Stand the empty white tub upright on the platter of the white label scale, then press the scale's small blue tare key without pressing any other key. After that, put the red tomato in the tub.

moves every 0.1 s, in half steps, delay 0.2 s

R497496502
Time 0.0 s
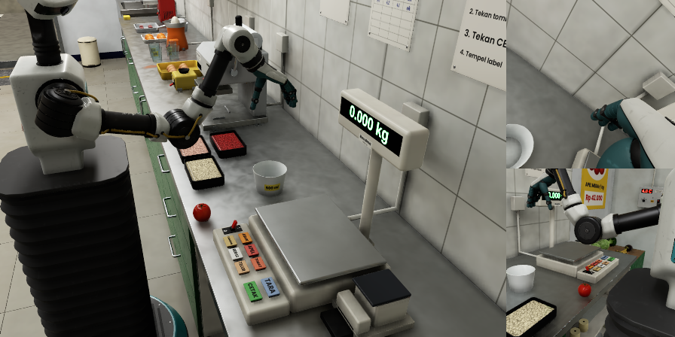C529 R516612548500600500595500532096t515488623i521606624m504606625r487607622l472604602e447626536

hold
Ri501500500r500489501l500498501
Ri502500500m501500500r500458494l502476507
Ri502500500m502500500r502437467l506446496
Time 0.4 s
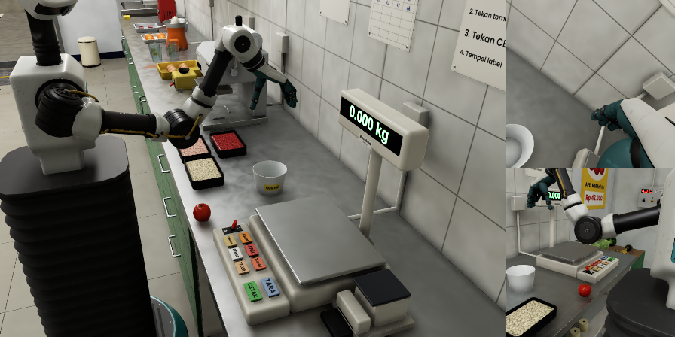C529 R516612548500600500595500532096t515488623i521606624m504606625r487607622l472604602e447626536

Rm502500500r503451448l507440468
Rl505463455
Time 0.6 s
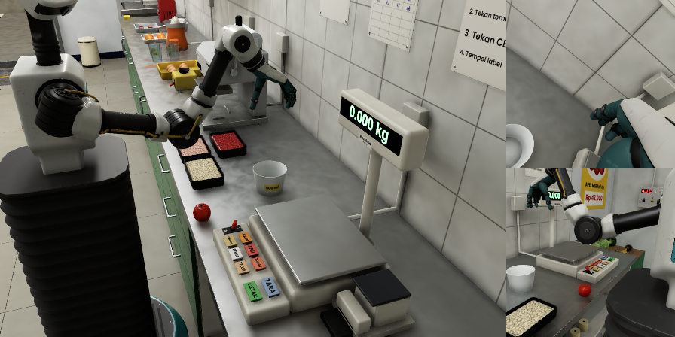C529 R516612548500600500595500532096t515488623i523605624m505606625r487575619l473588608e447626536

Rl501490466
hold
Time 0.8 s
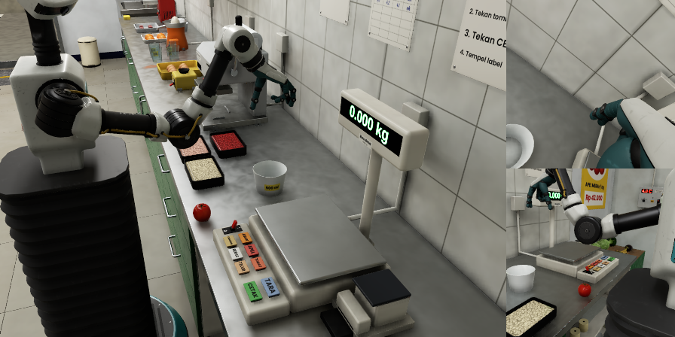C529 R516612548500600500595500532096t515488623i523605624m506606625r490540580l478541585e447626536

Rt500501500i500499500m500499500r500501495l500501494
R499504503501496497500t500512501i500485501m500488500
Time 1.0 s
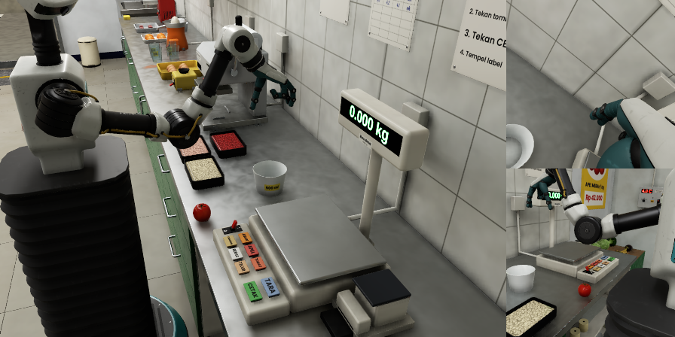C529 R516612548500600500595500532096t515488623i523606624m506606625r490539571l478538564e447626536

R503516505504492495500t500512501
R506532510506486491500t500514501i501488500m500488500
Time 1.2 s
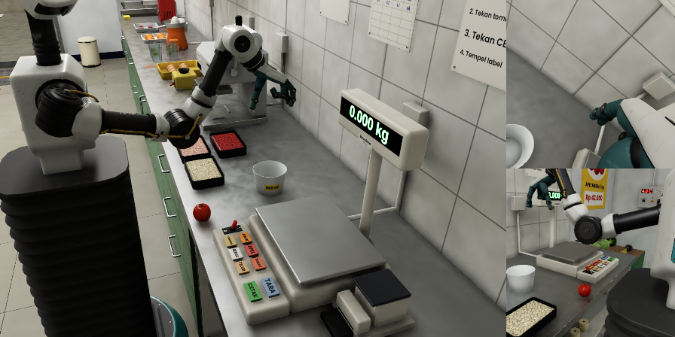C529 R516612548500600500595500532096t515488623i523605624m506606625r490540569l478538562e447626536

R510542513509480488500t500513500i501489500m500488500
R511554514510476486500t500513500i500488500m500488500
